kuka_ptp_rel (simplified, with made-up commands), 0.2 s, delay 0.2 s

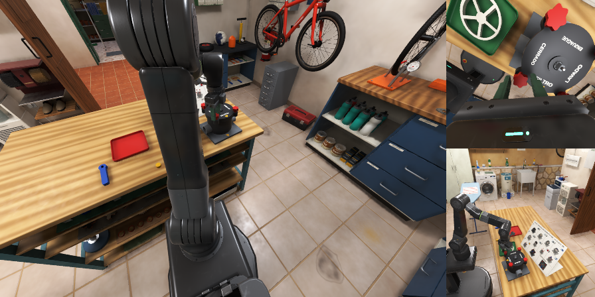R joints 19 25 82 0 73 115, 477 -213 161, 0 0 -100, 71 -70 0, 42. Torso joints 386. Base. Camera -95 -29 586, 62 -24 -74, -36 -93 0

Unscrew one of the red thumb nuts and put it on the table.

PTP_REL {A1 0.06, A2 -0.02, A3 -0.12, A4 0.11, A5 0.28, A6 0.56}
GRIP(0.1)
